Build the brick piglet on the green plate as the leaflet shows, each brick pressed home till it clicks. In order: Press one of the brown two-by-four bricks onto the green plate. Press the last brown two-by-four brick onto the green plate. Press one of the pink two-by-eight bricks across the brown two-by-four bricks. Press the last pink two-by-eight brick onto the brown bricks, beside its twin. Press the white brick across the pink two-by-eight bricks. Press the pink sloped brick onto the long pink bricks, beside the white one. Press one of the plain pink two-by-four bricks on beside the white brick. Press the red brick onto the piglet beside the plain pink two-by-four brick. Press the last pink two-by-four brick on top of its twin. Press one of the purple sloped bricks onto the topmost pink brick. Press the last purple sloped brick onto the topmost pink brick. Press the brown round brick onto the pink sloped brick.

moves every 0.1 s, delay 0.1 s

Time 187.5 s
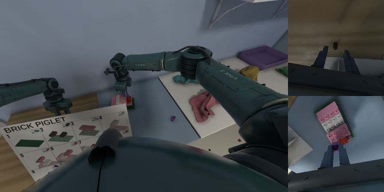C550 R472624354500600500508500600015e539552326 L390642323501594466600500503040e391551277 E485550

R486506495500483500500
R492509497500488500500
R497508499500492500500
R500506500
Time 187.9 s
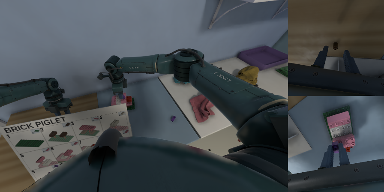C550 R468627353500600500489500599015e535553325 L390642323501594466600500503040e391551277 E485550

hold
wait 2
R500501500
R500502500
R501504500500499500500
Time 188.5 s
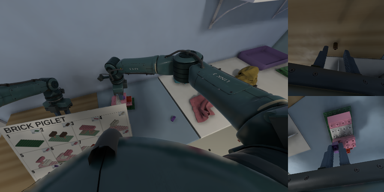C550 R468628353500600500488500599015e535554325 L390642323501594466600500503040e391551277 E485550

R502504500
R503504500
R503504500
R502507500
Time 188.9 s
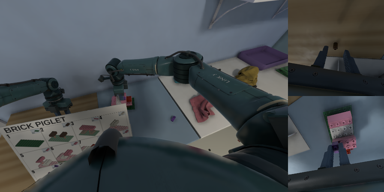C550 R469629353500600500487500599015e536554325 L390642323501594466600500503040e391551277 E485550

R501511500
R501515500
R501518500
R501519500
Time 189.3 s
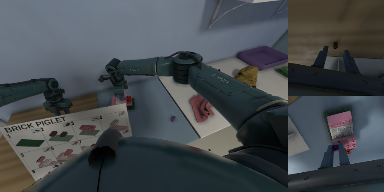C550 R468629353500600501487499599015e535555325 L390642323501594466600500503040e391551278 E485550

R502518500
R502512500
R502507500
R502506500
